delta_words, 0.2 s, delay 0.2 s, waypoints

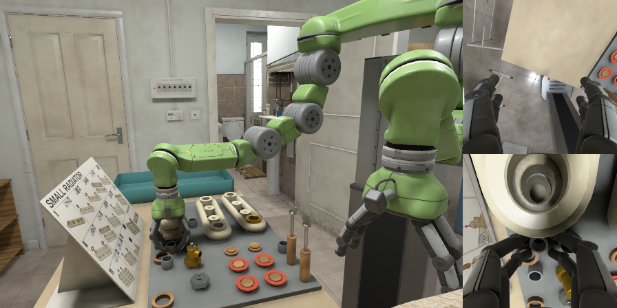R -183 419 714, 1 100 0, 98 -1 20, 28, tips 19 -22 146, 18 22 146, -18 21 147, -18 -22 146. L 231 247 347, 0 100 0, -57 0 82, 126, tips 18 74 147, 18 -74 147, -18 -74 147, -18 74 147. Base. Camera 458, 0 21 98, 100 2 0

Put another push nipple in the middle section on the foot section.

R down 2 tipaway 0 close 24t500512498i500485497m500484497r500515497 L right 0 B500501500
